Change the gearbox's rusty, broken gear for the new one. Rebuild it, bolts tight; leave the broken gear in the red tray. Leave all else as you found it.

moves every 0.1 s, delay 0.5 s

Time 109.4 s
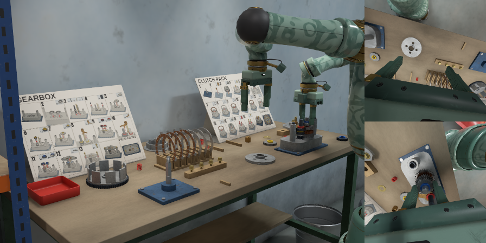C513 R621585653500600500553500415038e679518694 L559562594500600500427500432110e544493524

R546501539
R546504538
R543513536
R539524533
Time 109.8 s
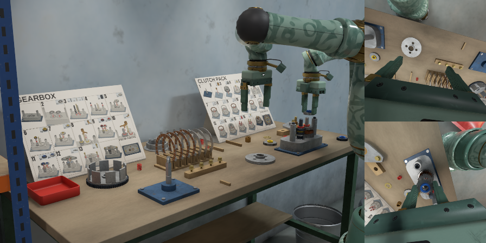C513 R625574657500600500553500415038e688511698 L559562594500600500427500432110e544493524

R531537525
R521545517
R511550509
R504551503
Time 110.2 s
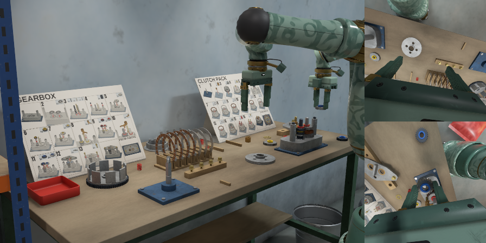C513 R646576675500600499553500415038e714512700 L560562594500600500427500432110e544493524

R501542500
R500530499
R500520499
R500514499
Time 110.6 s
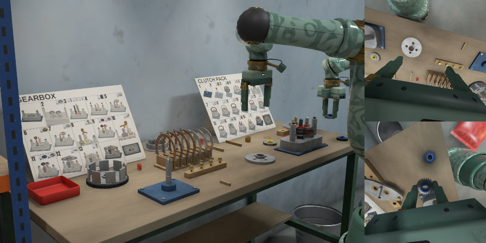C513 R655594683500600499553499415038e724520698 L560562594500600500427500432110e544493524

R500507499
hold
hold
hold
